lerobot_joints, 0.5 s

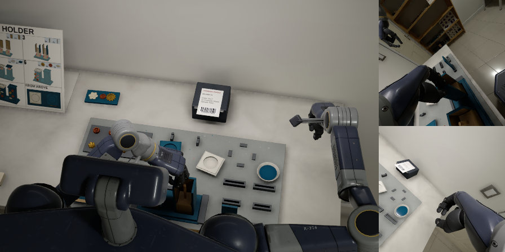R joints 73 103 -94 82 104 -51 -2, 552 -398 302, 0 0 -100, 98 18 0, 13, tips 15 33 125, 24 60 125, 6 61 125, -10 40 66, -21 39 59. L joints 24 37 -56 102 61 -87 -39, 397 -21 173, 4 -7 -100, -1 100 -7, 0, tips 15 -41 124, 24 -56 125, 6 -56 126, -9 -40 59, -20 -37 55. Torso joints 638. Base. Camera -419 -242 1621, 57 12 -81, 18 -98 -2
{"right_j1.pos": 73.1, "right_j2.pos": 102.8, "right_j3.pos": -93.9, "right_j4.pos": 82.5, "right_j5.pos": 104.0, "right_j6.pos": -50.7, "right_j7.pos": -1.9, "right_grip.pos": 14, "right_thumb_x.pos": 15.0, "right_thumb_y.pos": 32.7, "right_thumb_z.pos": 124.6, "right_index_x.pos": 23.9, "right_index_y.pos": 60.4, "right_index_z.pos": 125.2, "right_middle_x.pos": 6.2, "right_middle_y.pos": 61.0, "right_middle_z.pos": 125.1, "right_ring_x.pos": -9.9, "right_ring_y.pos": 40.0, "right_ring_z.pos": 65.8, "right_little_x.pos": -21.3, "right_little_y.pos": 38.9, "right_little_z.pos": 59.2, "left_j1.pos": 24.1, "left_j2.pos": 36.7, "left_j3.pos": -56.2, "left_j4.pos": 102.1, "left_j5.pos": 60.7, "left_j6.pos": -86.8, "left_j7.pos": -38.8, "left_grip.pos": 0, "left_thumb_x.pos": 14.7, "left_thumb_y.pos": -40.8, "left_thumb_z.pos": 124.4, "left_index_x.pos": 24.2, "left_index_y.pos": -55.7, "left_index_z.pos": 125.0, "left_middle_x.pos": 6.0, "left_middle_y.pos": -56.1, "left_middle_z.pos": 126.2, "left_ring_x.pos": -9.5, "left_ring_y.pos": -39.7, "left_ring_z.pos": 59.1, "left_little_x.pos": -19.7, "left_little_y.pos": -36.9, "left_little_z.pos": 55.0, "t1.pos": 637.9, "forward.pos": 0.0, "left.pos": 0.0, "turn_left.pos": 0.0}

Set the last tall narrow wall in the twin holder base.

{"right_j1.pos": 73.1, "right_j2.pos": 102.8, "right_j3.pos": -93.9, "right_j4.pos": 82.5, "right_j5.pos": 104.0, "right_j6.pos": -50.7, "right_j7.pos": -1.9, "right_grip.pos": 14, "right_thumb_x.pos": 14.9, "right_thumb_y.pos": 32.7, "right_thumb_z.pos": 124.6, "right_index_x.pos": 24.4, "right_index_y.pos": 60.1, "right_index_z.pos": 125.2, "right_middle_x.pos": 6.2, "right_middle_y.pos": 60.9, "right_middle_z.pos": 125.1, "right_ring_x.pos": -10.0, "right_ring_y.pos": 40.0, "right_ring_z.pos": 65.9, "right_little_x.pos": -20.7, "right_little_y.pos": 38.8, "right_little_z.pos": 58.4, "left_j1.pos": 24.6, "left_j2.pos": 35.7, "left_j3.pos": -56.7, "left_j4.pos": 101.4, "left_j5.pos": 60.1, "left_j6.pos": -86.2, "left_j7.pos": -40.2, "left_grip.pos": 0, "left_thumb_x.pos": 18.2, "left_thumb_y.pos": -69.0, "left_thumb_z.pos": 111.0, "left_index_x.pos": 21.0, "left_index_y.pos": -42.4, "left_index_z.pos": 119.4, "left_middle_x.pos": 5.3, "left_middle_y.pos": -44.2, "left_middle_z.pos": 120.4, "left_ring_x.pos": -9.7, "left_ring_y.pos": -39.9, "left_ring_z.pos": 59.0, "left_little_x.pos": -18.9, "left_little_y.pos": -37.1, "left_little_z.pos": 54.8, "t1.pos": 638.0, "forward.pos": -0.2, "left.pos": -0.1, "turn_left.pos": 0.0}
